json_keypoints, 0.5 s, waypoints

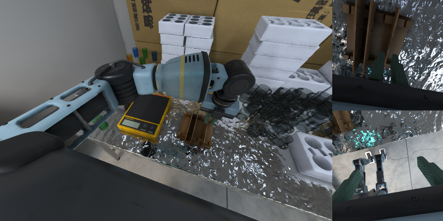R 327 -257 323, 0 0 -100, 0 -100 0, 110. L 496 -70 92, 0 1 -100, -4 -100 -1, 14. Base. Head 18 52. Camera 208 23 474, 59 19 -79, 30 -95 0
{"right": {"points": [327.2, -257.2, 443.4, 327.3, -192.2, 323.4, 327.1, -322.2, 323.3]}, "left": {"points": [495.7, -72.2, 211.9, 494.9, -87.3, 91.7, 496.4, -53.6, 92.2]}, "base": [0.0, 0.0, 0.000], "head": [0.310, 0.904]}

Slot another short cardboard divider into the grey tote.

{"right": {"points": [327.1, -257.3, 443.3, 327.2, -192.2, 323.4, 327.0, -322.2, 323.3]}, "left": {"points": [495.7, -72.5, 171.0, 495.3, -88.7, 50.9, 497.1, -55.1, 51.1]}, "base": [0.0, 0.2, 0.000]}
